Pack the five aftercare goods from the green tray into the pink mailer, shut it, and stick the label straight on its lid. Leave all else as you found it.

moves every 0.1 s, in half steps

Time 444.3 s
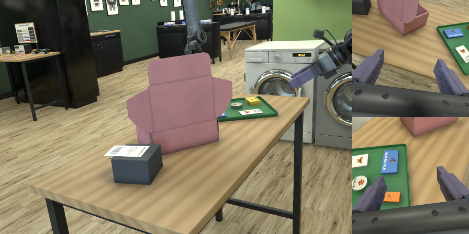C517 R516581639500555417401490494094e514466703 L587562522421554528536504593094e706485516

R500500500500500500460
R501502467502496500460
R499504418506490499460
R496502386510486498500
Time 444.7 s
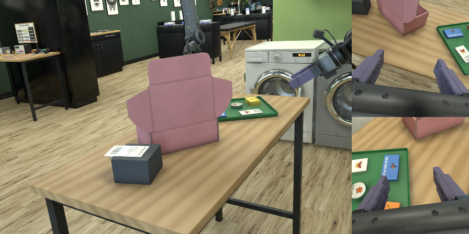C517 R516582627504557418401491489074e512467701 L587562522421554528536504593094e706485516

R499502381512484497460
R499504383510484498469
R501504383510486498500
R499502383510486498500
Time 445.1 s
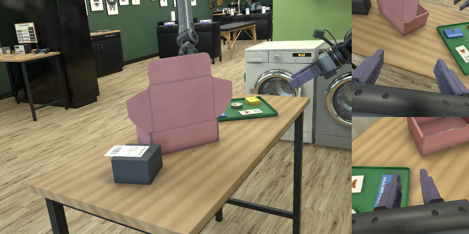C517 R516582604513562423403493478036e509472694 L587562522421554528536504593094e706485516

R499502383512484497500
R499504383512484497500
R499504383510486498500
R499504383510486498500
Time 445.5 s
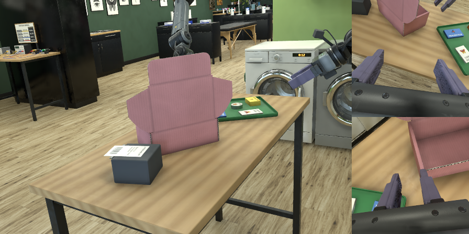C517 R516583574523568430406497466036e508484681 L587562522421554528536504593094e706485516

R500502385510486498500
R498500414508488498500
R500500465
R500502498
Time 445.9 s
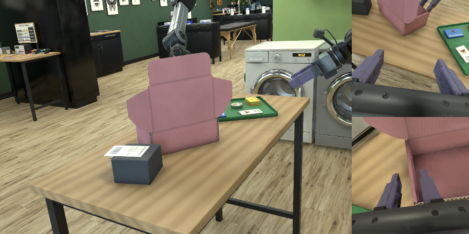C517 R515583560529571435409500459036e508492666 L587562521421554528536505593094e706485516

hold
hold
R503512495
R504534493
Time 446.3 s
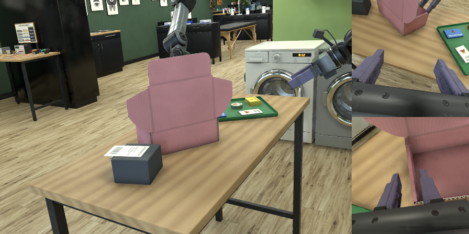C517 R515585560529571435409500460036e508492666 L586562522421554528536504593094e706485516

R507548488
R505552486500500500464
R502540489
R501524494
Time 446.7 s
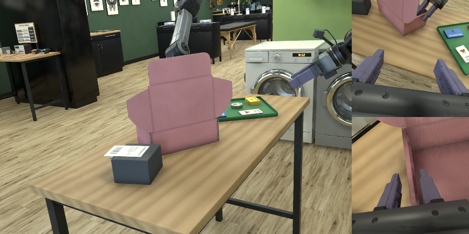C517 R517595557529570435409500459035e512498659 L587562522421554528536504593094e706485516

R500512498
hold
hold
hold
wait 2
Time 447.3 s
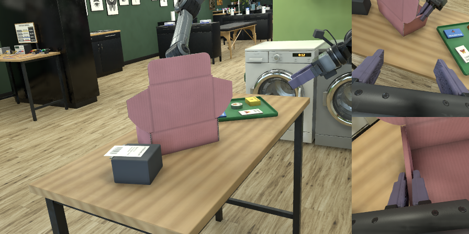C517 R517596557529571435409500460013e512499658 L587562522421554528536504593094e706485516

R512500497500510500500
R523500495500518500500
R534500494500524500500
R535500492500528500500
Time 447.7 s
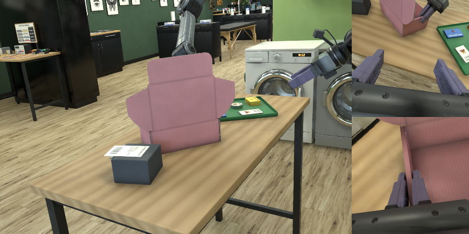C517 R521596556521571433404500471013e515501662 L587562522421554528536504593094e706485516

R534500488500532500500
R534500486500532500500
R532500486498530500500
R528500489498530500500
